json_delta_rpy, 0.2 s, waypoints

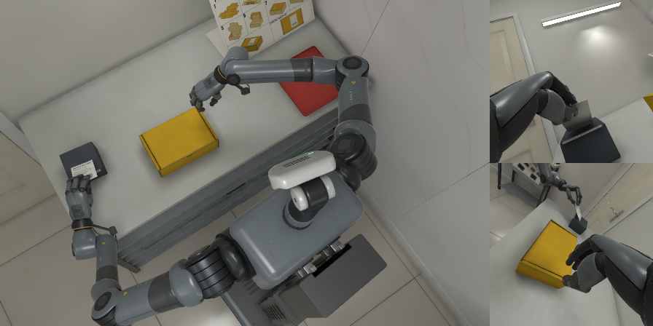R 571 -108 168, 2 5 -100, 25 97 5, 21, tips 17 28 123, 25 65 124, 6 65 124, -14 66 121. L 596 361 139, 74 -48 -47, -49 9 -87, 0, tips 17 -40 122, 24 -52 124, 6 -53 124, -13 -54 121. Base. Camera -34 257 1572, 24 -23 -94, -61 -79 4

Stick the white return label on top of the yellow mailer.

{"right": {"position": {"x": 1.4, "y": -0.7, "z": -1.1}, "rotation": {"roll": 0.1, "pitch": 0.1, "yaw": 0.0}, "thumb": {"thumb_x": -0.2, "thumb_y": -0.3, "thumb_z": -0.2}, "index": {"index_x": -0.2, "index_y": 0.2, "index_z": 0.0}, "middle": {"middle_x": 0.0, "middle_y": 0.2, "middle_z": 0.1}, "ring": {"ring_x": 0.1, "ring_y": -0.1, "ring_z": 0.0}}, "left": {"position": {"x": -6.7, "y": -31.2, "z": 26.9}, "rotation": {"roll": -0.1, "pitch": -0.5, "yaw": 0.0}, "thumb": {"thumb_x": 2.0, "thumb_y": -8.0, "thumb_z": -3.0}, "index": {"index_x": -1.0, "index_y": 7.0, "index_z": -3.0}, "middle": {"middle_x": 0.0, "middle_y": 4.9, "middle_z": -2.2}, "ring": {"ring_x": 0.0, "ring_y": 1.0, "ring_z": -1.0}}, "base": {"forward": 0.1, "left": 0.0, "turn_left": 0.0}}
